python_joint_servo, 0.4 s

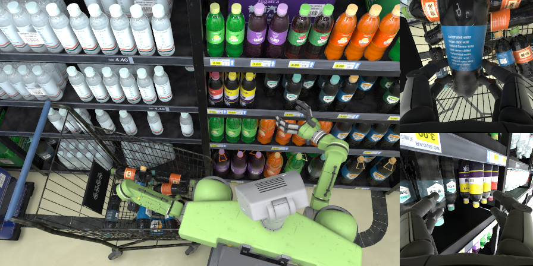R joints 1 -18 71 88 83 -91 -93, 552 -2 1174, 59 79 -15, -80 60 2, 101, tips 19 -59 147, 18 58 147, -18 59 147, -18 -58 146. L joints 86 -8 42 72 49 -122 48, 145 630 742, 14 12 -98, 2 -99 -11, 55, tips 19 33 146, 18 -38 145, -18 -36 146, -18 33 146. Torso joints 642. Base. Camera -250 86 2432, 43 17 -88, 27 -96 -5
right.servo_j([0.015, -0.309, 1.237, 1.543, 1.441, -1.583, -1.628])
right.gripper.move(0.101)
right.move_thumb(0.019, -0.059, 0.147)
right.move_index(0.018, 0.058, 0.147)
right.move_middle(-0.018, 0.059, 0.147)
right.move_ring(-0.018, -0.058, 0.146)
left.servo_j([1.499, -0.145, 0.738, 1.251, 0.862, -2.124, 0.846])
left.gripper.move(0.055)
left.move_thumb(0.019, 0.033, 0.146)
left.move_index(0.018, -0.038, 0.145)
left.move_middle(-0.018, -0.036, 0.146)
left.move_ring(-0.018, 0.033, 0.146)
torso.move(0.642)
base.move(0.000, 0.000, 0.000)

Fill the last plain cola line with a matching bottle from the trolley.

right.servo_j([-0.150, -0.238, 1.129, 1.472, 1.675, -1.567, -1.814])
right.gripper.move(0.102)
right.move_thumb(0.019, -0.059, 0.146)
right.move_index(0.018, 0.059, 0.147)
right.move_ring(-0.018, -0.059, 0.146)
left.servo_j([1.472, -0.267, 1.005, 1.228, 1.386, -2.429, 1.093])
left.gripper.move(0.041)
left.move_thumb(0.018, -0.002, 0.132)
left.move_index(0.018, 0.013, 0.123)
left.move_middle(-0.018, 0.015, 0.122)
left.move_ring(-0.018, -0.016, 0.123)
